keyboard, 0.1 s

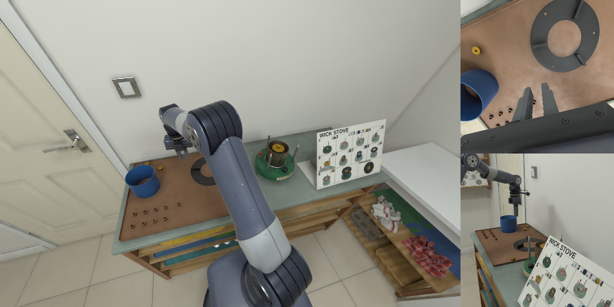R -216 557 529, 1 100 0, 99 -1 16, 18. Base. Head -16 45. Camera 747, 0 71 70, 100 0 0

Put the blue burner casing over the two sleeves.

> a23 f2 s6
